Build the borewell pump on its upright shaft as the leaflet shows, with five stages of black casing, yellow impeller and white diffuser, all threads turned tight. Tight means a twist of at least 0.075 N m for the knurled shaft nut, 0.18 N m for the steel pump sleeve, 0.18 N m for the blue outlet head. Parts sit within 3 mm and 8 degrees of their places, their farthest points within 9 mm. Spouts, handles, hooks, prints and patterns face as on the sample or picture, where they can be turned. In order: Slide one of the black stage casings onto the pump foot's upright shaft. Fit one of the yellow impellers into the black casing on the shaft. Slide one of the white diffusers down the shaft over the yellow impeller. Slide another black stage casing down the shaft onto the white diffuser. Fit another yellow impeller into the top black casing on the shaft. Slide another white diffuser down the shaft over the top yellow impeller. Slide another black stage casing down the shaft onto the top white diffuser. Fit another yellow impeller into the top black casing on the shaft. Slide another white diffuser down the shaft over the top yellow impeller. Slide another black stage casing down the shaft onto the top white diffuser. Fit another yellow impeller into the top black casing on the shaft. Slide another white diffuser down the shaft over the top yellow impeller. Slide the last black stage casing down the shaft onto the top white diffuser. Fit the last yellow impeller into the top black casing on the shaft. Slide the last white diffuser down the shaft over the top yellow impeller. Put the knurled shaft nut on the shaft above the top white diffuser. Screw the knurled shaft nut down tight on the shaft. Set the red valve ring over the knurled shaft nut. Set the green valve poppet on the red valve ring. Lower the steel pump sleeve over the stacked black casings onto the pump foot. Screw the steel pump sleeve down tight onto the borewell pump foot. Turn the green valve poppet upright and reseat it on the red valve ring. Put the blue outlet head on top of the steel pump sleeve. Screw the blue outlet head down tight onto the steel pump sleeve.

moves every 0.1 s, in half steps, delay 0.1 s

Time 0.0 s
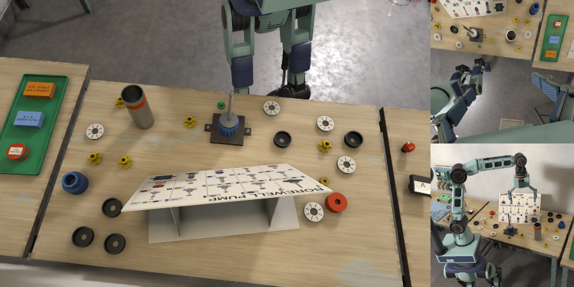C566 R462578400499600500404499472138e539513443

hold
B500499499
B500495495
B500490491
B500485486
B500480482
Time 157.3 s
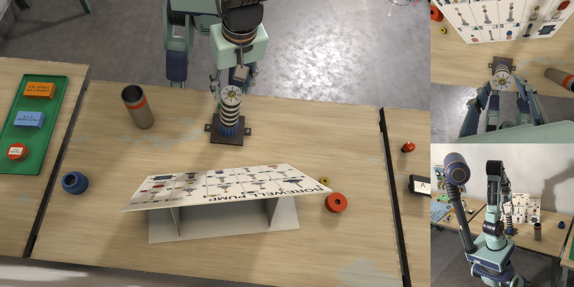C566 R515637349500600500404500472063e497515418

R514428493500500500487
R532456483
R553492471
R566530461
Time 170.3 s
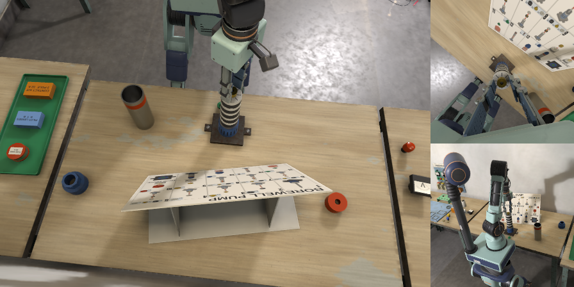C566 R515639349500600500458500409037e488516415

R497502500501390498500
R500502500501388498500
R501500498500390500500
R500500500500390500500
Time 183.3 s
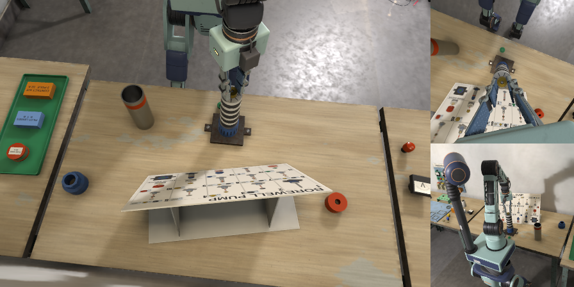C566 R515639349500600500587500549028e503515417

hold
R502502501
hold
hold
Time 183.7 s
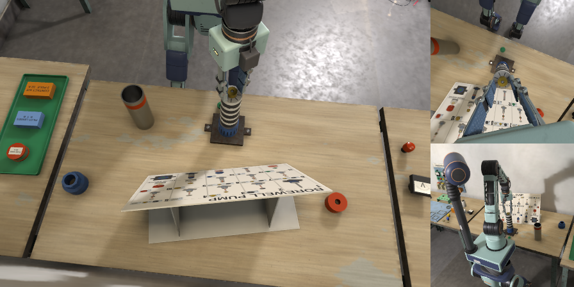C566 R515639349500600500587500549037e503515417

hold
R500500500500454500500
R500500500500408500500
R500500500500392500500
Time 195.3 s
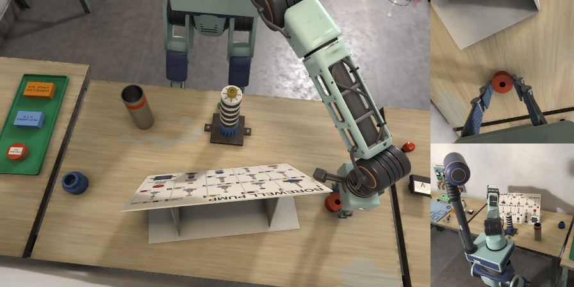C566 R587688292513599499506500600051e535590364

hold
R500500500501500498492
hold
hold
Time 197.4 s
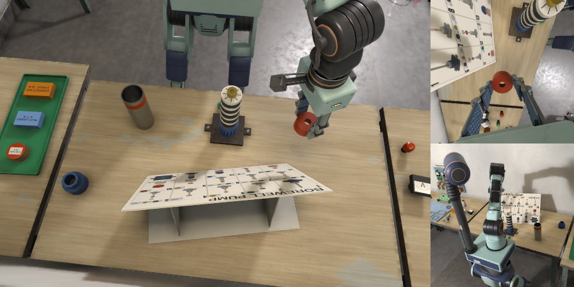C566 R553637331513599504467501595050e503526395

R410466545503484500500
R406476539503484500500
R403484539502484501500
R402492540502484501500
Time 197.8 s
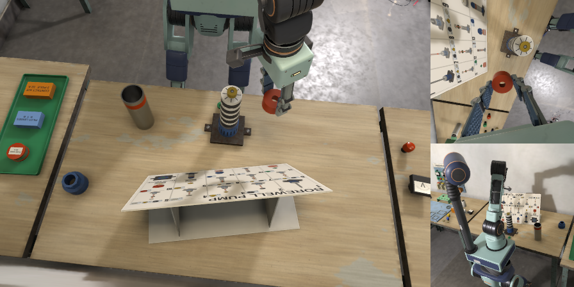C566 R532632340513599505456501590050e494519407

R403496542502484501500
R422502534502486501500
R447508526502490501500
R473506514
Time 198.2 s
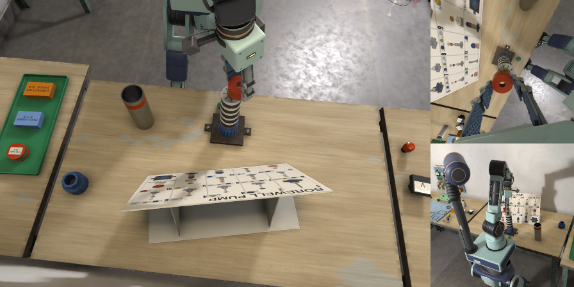C566 R516632348512599507447500585050e491515416

R491502505
hold
hold
hold
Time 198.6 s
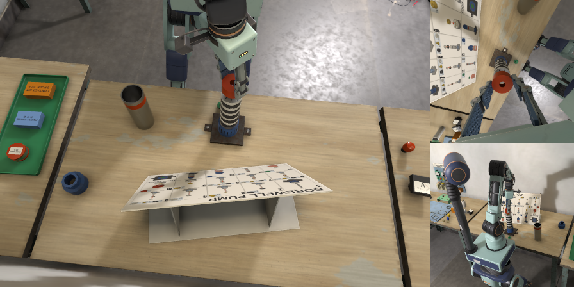C566 R514633349512599507447500585050e491515416

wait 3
R500512500
R500524500
R500526500
R499520502
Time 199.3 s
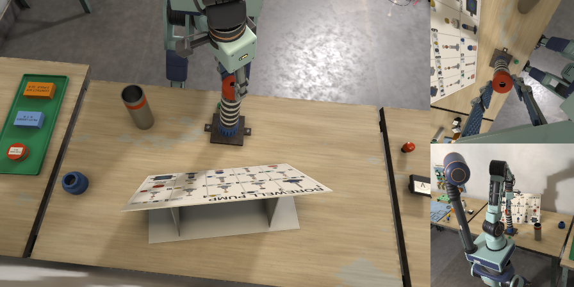C566 R514636349512599508447500585050e490516414

R499512502
R500504500
hold
hold
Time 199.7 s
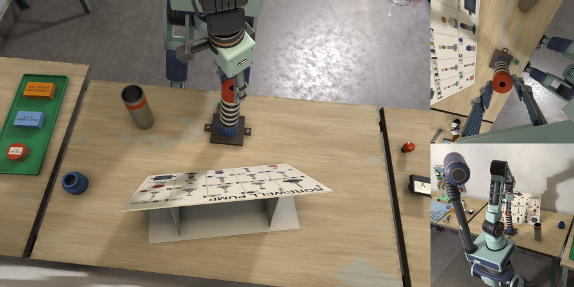C566 R514638349512599507447500585050e490517413

R500500500500500500516
hold
hold
hold
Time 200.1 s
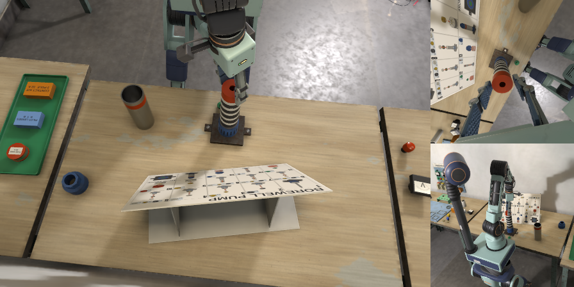C566 R514638349511599507447500585067e490517413

hold
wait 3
R500478500
R499452502500498500500
R496430515499490502500
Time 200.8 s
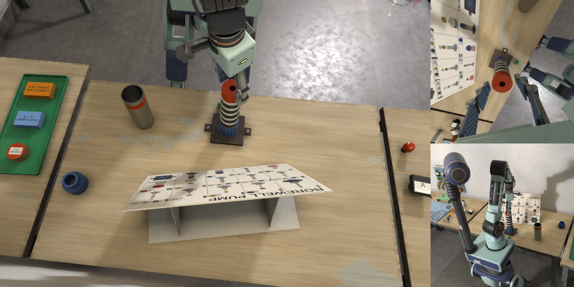C566 R514635349512599507447500585067e491515416

R493420530499482502473
R488436549497472503500
R483460561496466505500
R482482556496464505500
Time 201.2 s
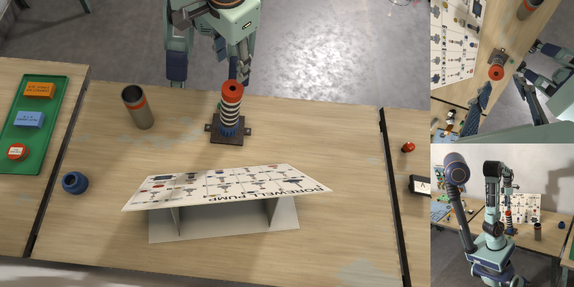C566 R512620357508599506434501575048e497511433

R486498545496464505500
R487528544496464505500
R489556545496462505500
R492582535496462505500
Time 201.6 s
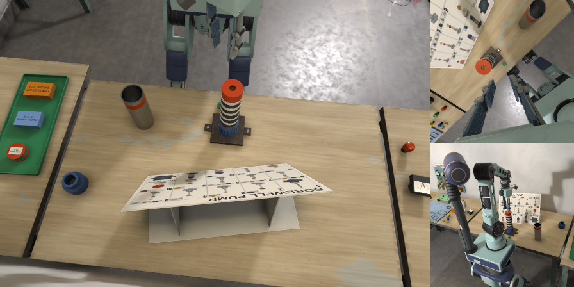C566 R509623368503600504416501554040e501510441

R496596517495464503500
R499602507495464503500
R502602501495464503500
R503602497493464502500
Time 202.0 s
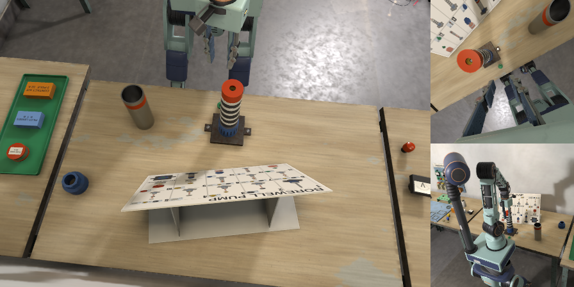C566 R508644371500600501404500529040e496511429

R501604496492464501500e467528405
R501600496492466501500e477536403
R503598497492466501500
R503580497494470501500
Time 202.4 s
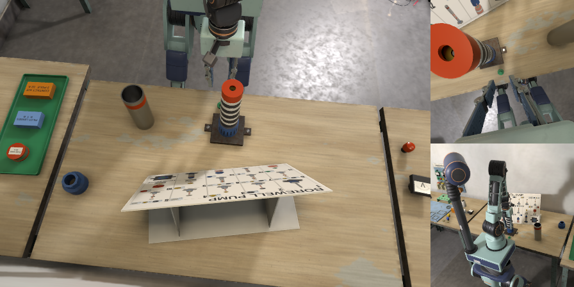C566 R509666371500600496400500502040e492519407

R501554498494476501500
R500528500
R500508500497496500500
hold
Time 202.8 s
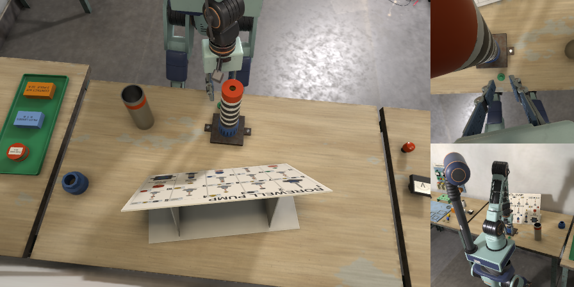C566 R510676371501600493401500488040e496523400

hold
hold
hold
hold
R503514500500496500486
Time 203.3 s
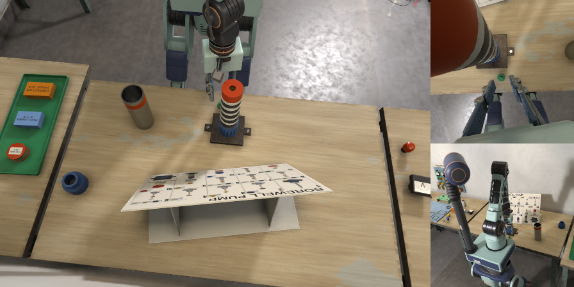C566 R509676371501600493401500488040e496523400

R504530501500494500500
R504540501502492501500
R506542499500492500500
R503532500499492502500
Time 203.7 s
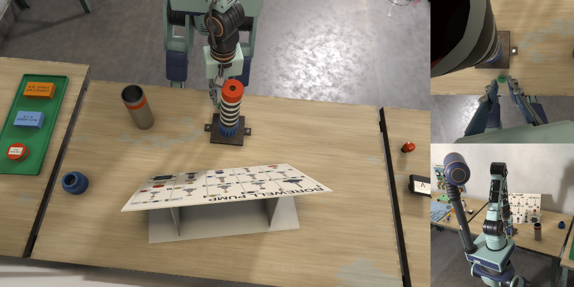C566 R510684371502600494402500482026e503528392

R500520500499494502500
R500510500500496500500
R500506500
hold
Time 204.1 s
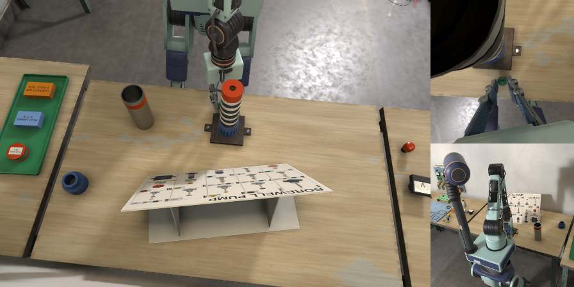C566 R510687371502600494402500479026e507530389

hold
R500500500500500500483
hold
hold
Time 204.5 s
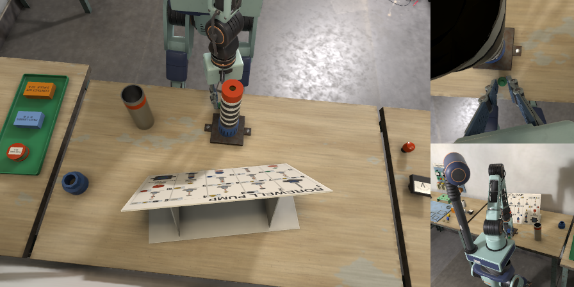C566 R511687371502600494402500479019e507531389

hold
hold
hold
R500500500500500500497
hold
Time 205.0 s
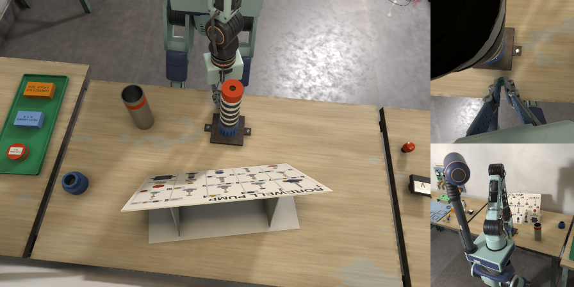C566 R511687371502600494402500479011e507531389

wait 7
R502500501
R499496502
R492478501e481482520
R479462501e459470536
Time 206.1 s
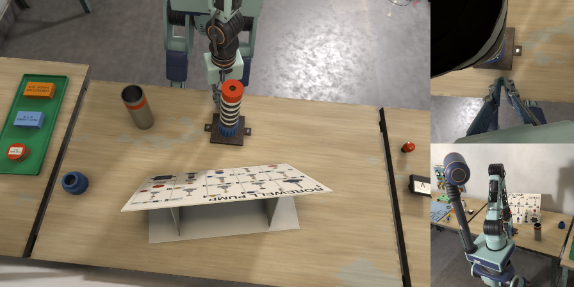C566 R510686371501600493402500479011e505529391

R453464503e439472536
R433476502e431482526
R438486500e441490518
R453482500e451490524
